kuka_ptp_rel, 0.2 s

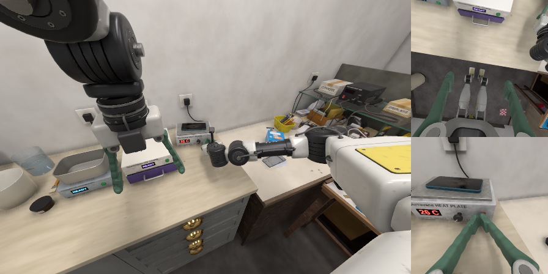R joints 95 40 -96 99 -1 -69 -91, 769 -275 37, 88 -18 -43, -12 -98 17, 0. L joints 156 6 -94 105 -79 36 -168, 433 11 279, 0 0 -100, 0 -100 0, 124. Torso joints 445. Head -22 38. Camera 201 -32 548, 73 -30 -61, -37 -93 0

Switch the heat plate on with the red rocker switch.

R: PTP_REL {A1 0.02, A2 0.03, A3 -0.03, A4 -0.02, A5 0.02, A6 0.05, A7 0.01}
R: GRIP(0.1)
